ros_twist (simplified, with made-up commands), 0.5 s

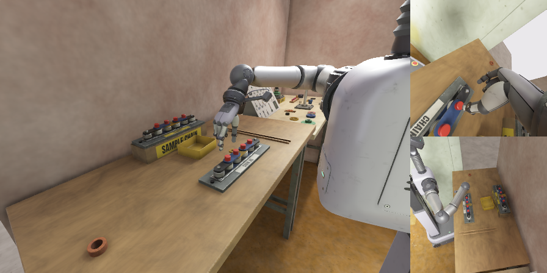R 338 -157 117, 0 1 -100, 26 97 0, 36, tips 12 6 105, 12 73 105, 5 37 62, -8 34 55. Base. Camera 182 312 340, 41 -83 -38, -91 -42 -6

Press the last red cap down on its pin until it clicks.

twist: {linear: {x: -0.003, y: -0.001, z: 0.067}, angular: {x: 0.00, y: 0.00, z: 0.00}}
gripper: {position: 0.040}
thumb: {thumb_x: 0.000, thumb_y: 0.000, thumb_z: 0.000}
index: {index_x: 0.000, index_y: 0.000, index_z: 0.000}
middle: {middle_x: 0.000, middle_y: 0.000, middle_z: 0.000}
ring: {ring_x: 0.000, ring_y: 0.000, ring_z: 0.000}
cmd_vel: {linear: {x: 0.000, y: 0.000}, angular: {z: 0.000}}
